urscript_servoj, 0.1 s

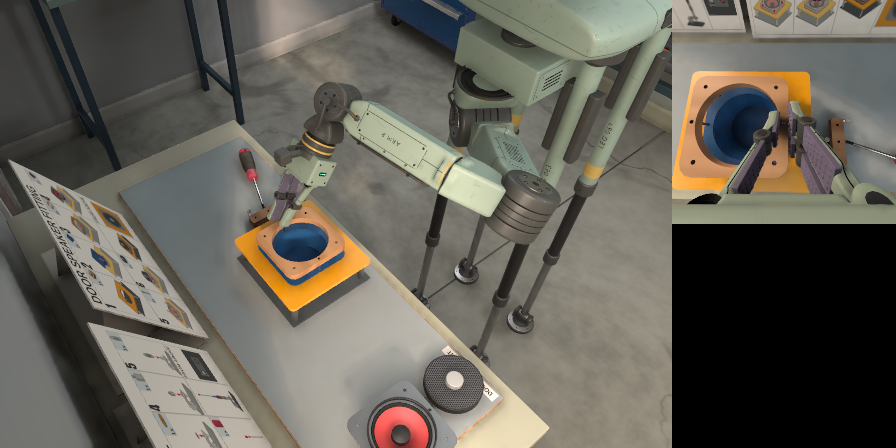R joints -56 104 69 129 100 89 -76, 695 -66 117, 57 2 -82, 1 -100 -2, 10. Torso joints 607. Base. Camera 1056 568 921, -40 -52 -75, -79 61 0
servoj([-0.9777, 1.8214, 1.2103, 2.2569, 1.7378, 1.5582, -1.3272])
rq_move(233)
set_torso([0.607])
set_base([0.000, 0.000, 0.0000])

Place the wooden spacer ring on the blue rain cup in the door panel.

servoj([-0.9773, 1.8177, 1.2203, 2.2619, 1.7474, 1.5547, -1.3312])
rq_move(255)
set_base([0.000, 0.000, 0.0002])
